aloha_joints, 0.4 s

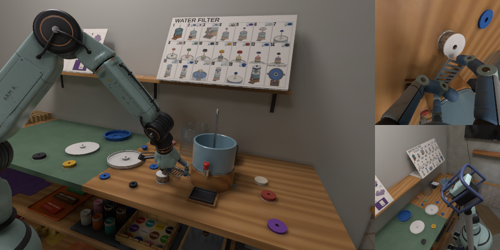R joints 53 22 112 56 34 -89, 360 -359 65, 43 0 -90, 90 -13 42, 72, tips 0 29 101, 46 24 147, -46 24 147. Torso joints 165. Base. Camera -280 -638 484, 90 32 -29, 34 -94 5
[0.917, 0.391, 1.958, 0.971, 0.602, -1.553, 0.51, 0.000, 0.029, 0.101, 0.046, 0.024, 0.147, -0.046, 0.024, 0.147, 0.165, 0.000, 0.000, 0.000]

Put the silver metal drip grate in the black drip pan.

[1.098, 0.502, 1.839, 0.930, 0.712, -1.726, 0.41, 0.000, 0.028, 0.101, 0.029, 0.021, 0.145, -0.028, 0.021, 0.146, 0.165, 0.000, 0.000, 0.000]
